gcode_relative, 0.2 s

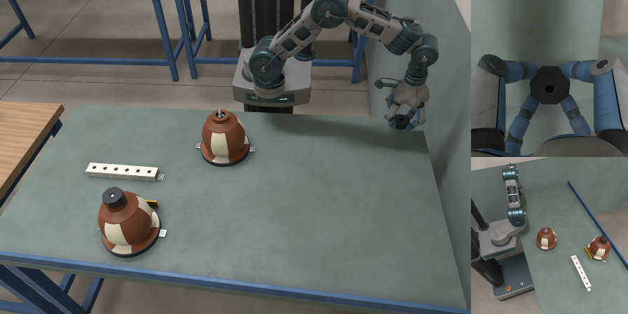R 292 492 926, 0 1 -100, -62 79 1, 50, tips 0 -34 157, 35 0 157, 0 35 158, -34 0 157. Base. Camera 1253 164 1785, -65 -17 -74, -16 98 -9

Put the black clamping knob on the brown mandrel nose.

G91 G1 X8.2 Y-43.7 Z20.2 A0.0 B0.0 C1.7 S35.2
